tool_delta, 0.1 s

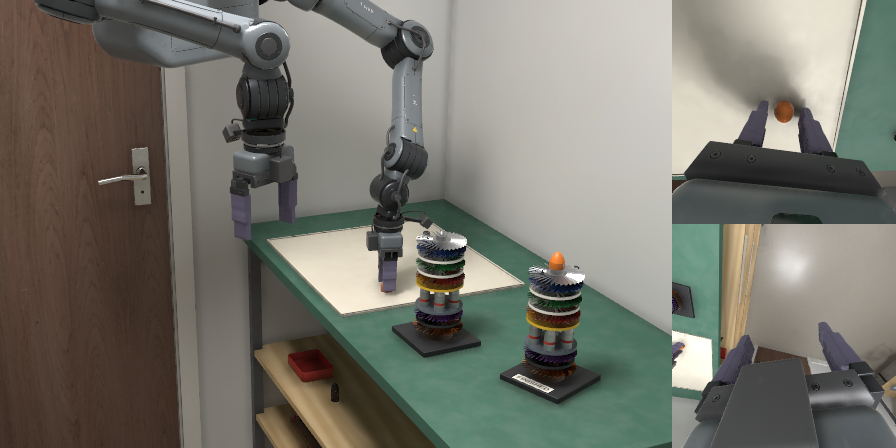R -111 537 1535, 0 100 0, -63 0 -78, 94. L 117 864 2081, 0 100 0, 13 0 -99, 44. Base. Camera 893, 0 33 94, 100 0 0

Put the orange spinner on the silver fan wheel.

R500500500 L500500508500500500500 B500500500
